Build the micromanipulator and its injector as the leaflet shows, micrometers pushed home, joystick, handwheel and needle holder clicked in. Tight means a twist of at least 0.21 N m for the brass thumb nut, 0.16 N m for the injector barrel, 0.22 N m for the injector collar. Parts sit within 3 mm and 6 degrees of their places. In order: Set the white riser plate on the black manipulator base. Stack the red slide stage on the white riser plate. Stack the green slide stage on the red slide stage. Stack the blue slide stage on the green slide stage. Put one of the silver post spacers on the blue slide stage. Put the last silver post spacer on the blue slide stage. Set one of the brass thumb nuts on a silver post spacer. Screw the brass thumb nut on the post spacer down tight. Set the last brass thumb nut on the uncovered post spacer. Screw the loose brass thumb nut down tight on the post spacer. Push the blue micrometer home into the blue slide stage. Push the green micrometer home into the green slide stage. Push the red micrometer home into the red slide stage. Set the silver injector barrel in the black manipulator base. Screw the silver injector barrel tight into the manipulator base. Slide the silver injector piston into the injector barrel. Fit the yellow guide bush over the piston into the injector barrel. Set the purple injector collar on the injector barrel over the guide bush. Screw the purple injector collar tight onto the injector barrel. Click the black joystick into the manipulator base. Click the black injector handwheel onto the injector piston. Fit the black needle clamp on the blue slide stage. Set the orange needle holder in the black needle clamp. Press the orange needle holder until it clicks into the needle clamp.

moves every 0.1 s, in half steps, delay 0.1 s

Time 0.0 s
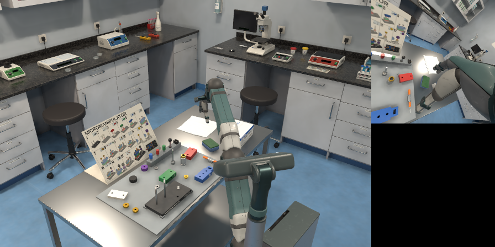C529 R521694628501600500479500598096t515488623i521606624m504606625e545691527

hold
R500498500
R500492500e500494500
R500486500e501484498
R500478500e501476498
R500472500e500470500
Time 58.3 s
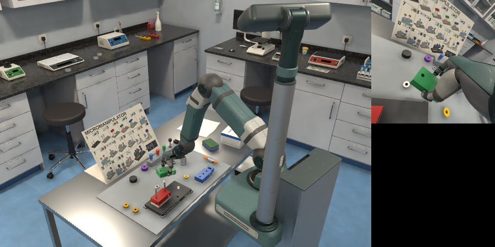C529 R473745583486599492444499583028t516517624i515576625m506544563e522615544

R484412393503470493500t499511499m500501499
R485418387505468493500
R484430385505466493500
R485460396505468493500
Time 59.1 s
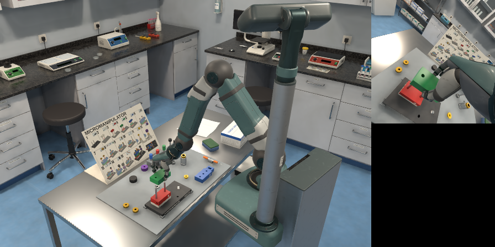C529 R469732553495600494421500561029t515517625i515576625m506545562e526598523

R499508497
R498504499
R498502499
R500500500
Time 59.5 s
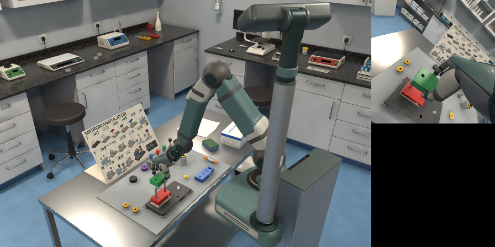C529 R468733552495600494421500561029t515517625i515576625m506545562e524599523

hold
hold
hold
R501508503499502502500
R501518503500504504500
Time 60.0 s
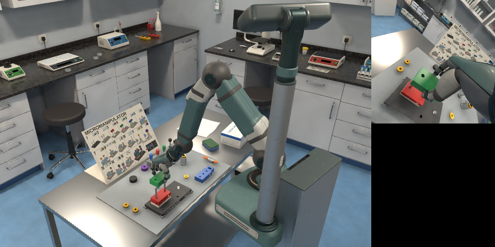C529 R469734553495600494421499561029t515517625i515576625m506545562e524600524

R501520503
R502516501
hold
hold
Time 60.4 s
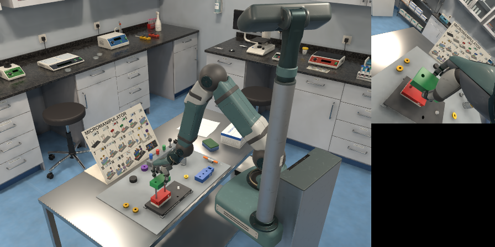C529 R469738553493600494422498562029t515517625i515576625m506545562e522603526

R500498500
hold
R500500500
R500510500
R500520500
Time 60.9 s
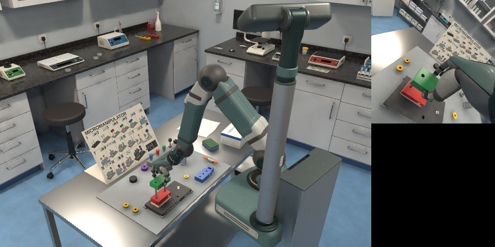C529 R469739553493600494422498562029t515517625i515576625m506545562e521603526

R500522500
R500516500
R500506500
hold
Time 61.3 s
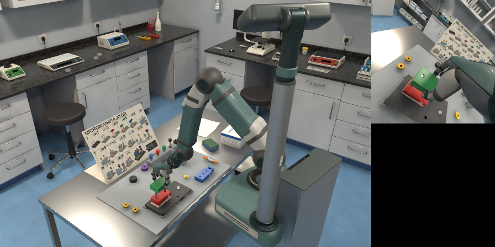C529 R468742553493600494422498562029t515517625i515576625m506545562e519606527

R500498500
hold
R500502500
R500522500
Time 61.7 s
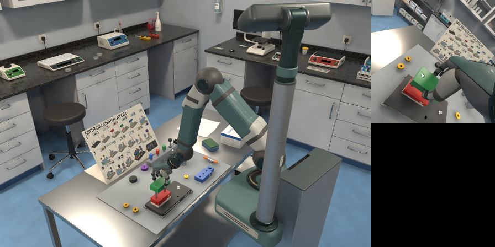C529 R468743553493600494422498562029t515517625i515576625m506545562e518606527

R502542501
R502550501
R500544500
R501532498
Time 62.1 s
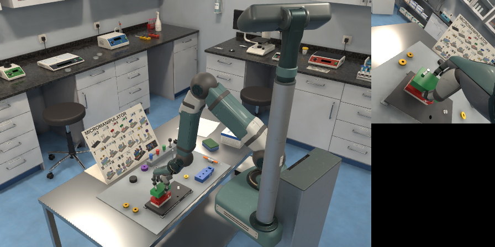C529 R468752553493600494422498562029t515517625i515576625m506545562e513614531

R503520499
R502510501
hold
hold
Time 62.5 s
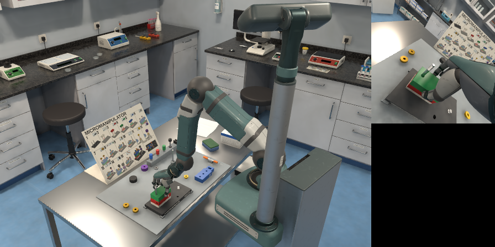C529 R469755553493600494422498562030t515516625i515576625m506545562e511617532

R500500500t501508499i501492499
Rt500503500i500497500
Rt500499500i500501500
Rt500497500i500503500
Rt500495500i500505500
Rt500488500i500512500m500499505
Rt500491500i500510500m500499506
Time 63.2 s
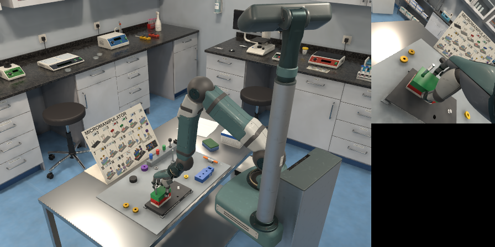C529 R469755553493600494422498562042t515508625i515585626m506545565e511617532

Ri500506500m500500506
R500494500i500501500m500500506
R500466500m500500505
R500432500m500499504
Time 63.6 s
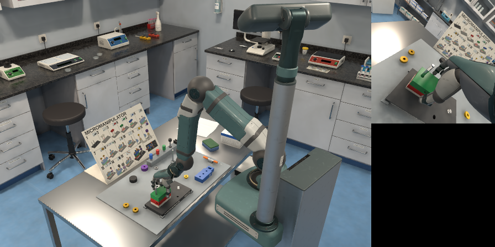C529 R469752553493600494422498562047t515504625i515588626m506544572e513614531

R500412500t500501500m500499503
R507416505
R535446534501508498500
R566480565502518496500
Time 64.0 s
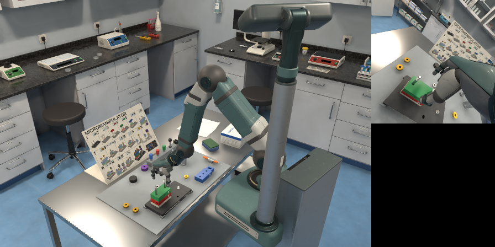C529 R473736557494600495424498565046t515505625i515588626m506543574e523602527

R587508587502524496500
R595522594502526494500
R597530595502526494500
R597532595504526495500
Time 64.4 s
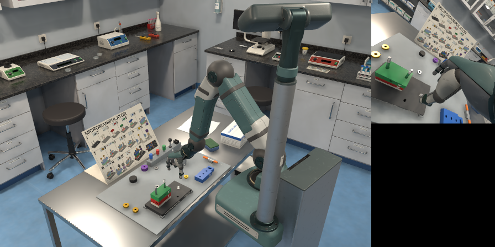C529 R489740573496600497436499577046t515505625i515588626m506543574e530603537

R598534596504528495500
R598536596502528494500
R598542596502526494500
R596546593502524494500
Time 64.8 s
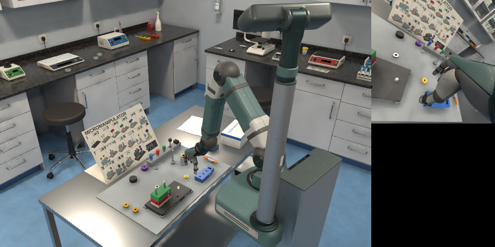C529 R511749594499600499453500588046t515505625i515588626m506543574e538609550

R583548581504520495500
R567546563503514497500
R539538536502508496500
R518526514
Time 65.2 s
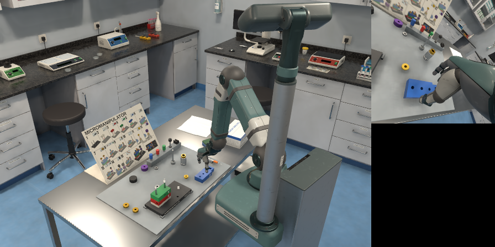C529 R522756604500600500461500592046t515505625i515588626m506543574e544618560

R507516503
R504510502502500501500
hold
hold
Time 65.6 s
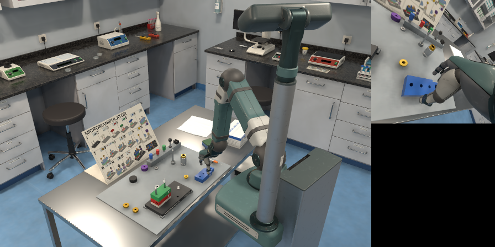C529 R522759605501600500461500592046t515505625i515588626m506543574e544620562

R500500500
hold
R500504500
R498520499
R498536499
R498542499
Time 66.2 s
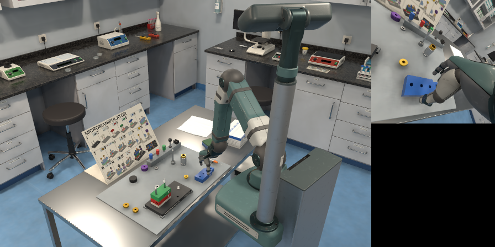C529 R522763604501600500461500592046t515505625i515588626m506543574e543624564

R499536502
R500520500
hold
hold
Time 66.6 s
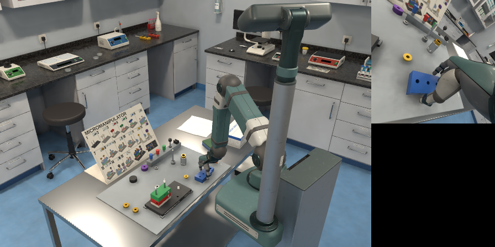C529 R522768605501600500461500592046t515505625i515588626m506543574e542628566

R504500500495516511500
R506500500492534523500
R506500500491546531500
R507500499493548536500
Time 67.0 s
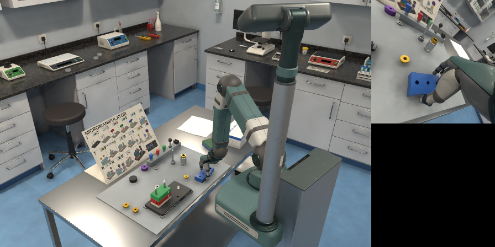C529 R522767605490599498476500597046t515505625i515588626m506543574e543629566

R509502499497548538500
R510504498501548539500t501502500i500497500
R510504498503542540500t501506500i500493500m500500498
R508504497504532532500t501510500i500489500m500500497
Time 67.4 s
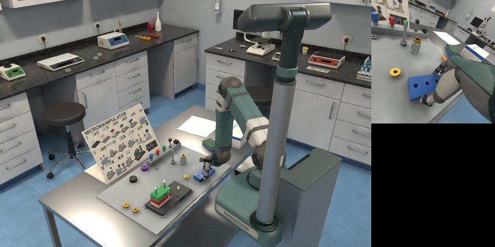C529 R523768604460591506514500599045t514505625i515588625m506543574e544633569

R503500499501506507500m500500497
R497500501498478480500m500500497
R494498504497458460500t502505500i500495500m500500497
R494500504500448454500t501503500i500498500m500500497
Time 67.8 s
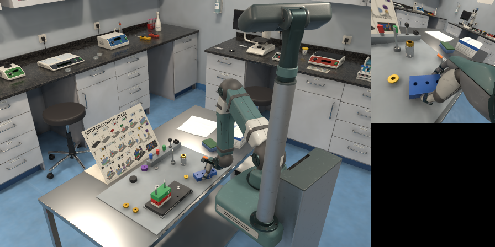C529 R523768604468595502505499600036t515511625i515581626m506543570e544632568

R492500503504444454500t500503500i500498500m500500497
R491500501507442457500i500498500m500500499
R492500499511440459500t500495500i500506500m500500506
R493502497516440461500t500492500i500509500
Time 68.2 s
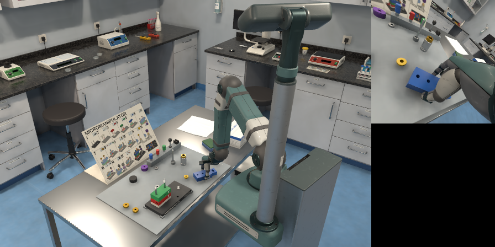C529 R522768604495600499469499595033t515513625i515579626m506543568e542629566

R493502495518446467500
R493502495516456472500
R497502497509474484500
R498502499504490495500
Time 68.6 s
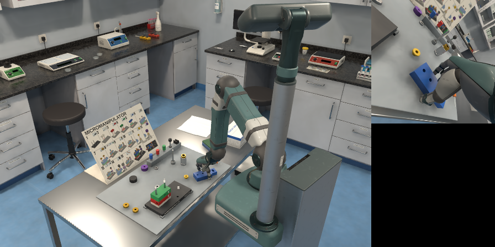C529 R522769604517598513436500577045t515506625i515588626m506543574e540629565

hold
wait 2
Rt500504500i500496500
hold
Ri500496500
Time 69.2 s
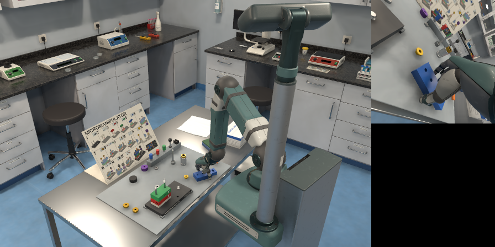C529 R522769604517598514436500577041t515508625i515585626m506543574e540629566

Rt500503500i500496500
Rt500503500i500496500
Ri500496500
Rt500503500i500495500
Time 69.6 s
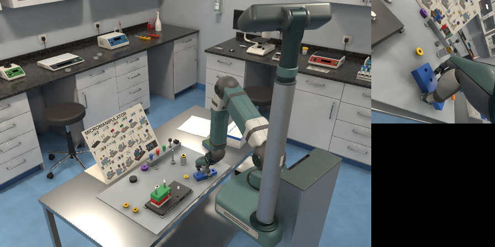C529 R522769604517598514436500577036t515511625i515581626m506543574e540629566

Rt500503500i500495500
Rt500503500i500495500
Rt500499500i500500499
Rt500503499i500496499
Rt501507499i501492499m500500497
Rt501510499i501488499
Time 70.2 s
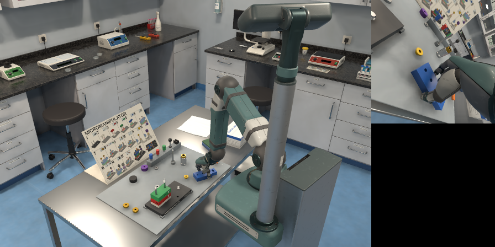C529 R522769604517598514436500577032t515514624i515577625m506543572e540629566

Rm500500497
R500500500497506503500t500511499i501488498m500500497
R502500501492516509500m500500497
R504500502489524515500m500500497
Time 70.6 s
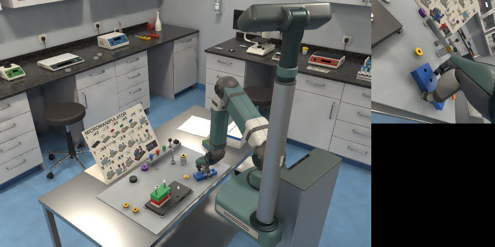C529 R522769604514598511440500580031t514514624i515576625m506544569e540629566

R504500502489528517500m500500497
R504500502492522514500
R504500502495512507500t503511499i501490499m500500497
R501488498
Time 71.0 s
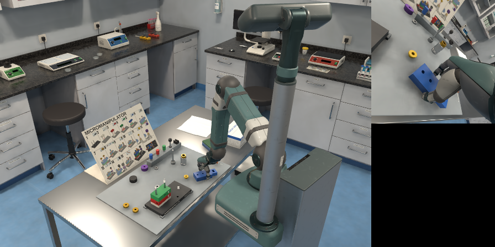C529 R522769604506600503452500588030t513514624i516575625m506544566e541629566

R496468494500498500500
R478446480503492499500m500501498
R452428454501482498500
R431422432501474498500
